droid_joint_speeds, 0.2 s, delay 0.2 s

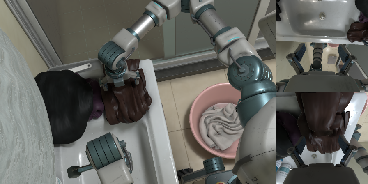R joints 66 78 -61 116 -95 93 -52, 408 -400 866, 0 0 -100, -100 2 0, 96. L joints 121 8 -88 83 -65 99 -103, 450 -52 1099, 0 0 -100, 0 -100 0, 96. Torso joints 283. Camera 352 185 2164, 0 -39 -92, -98 19 -8

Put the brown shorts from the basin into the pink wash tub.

[-0.13, -0.01, -0.07, -0.02, -0.11, -0.16, 0.00, 0.00, 0.00, 0.00, 0.00, 0.00, 0.00, 0.00, 0.00, 0.00, 0.000]
